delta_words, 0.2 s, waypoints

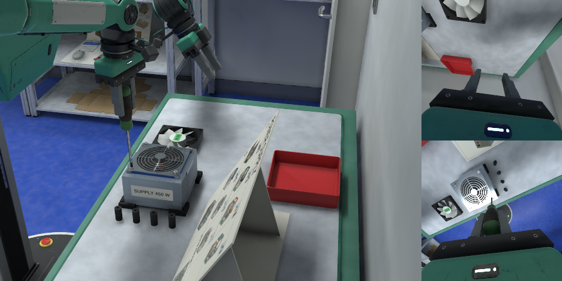R -187 532 1029, 1 100 0, -48 0 -88, 29. L 5 593 1361, 54 82 -17, 30 0 95, 50. Base. Camera 795, 0 52 86, 100 0 0

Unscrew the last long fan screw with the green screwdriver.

R down 4 near 1 ccw 27 close 29 L right 0 B500500500
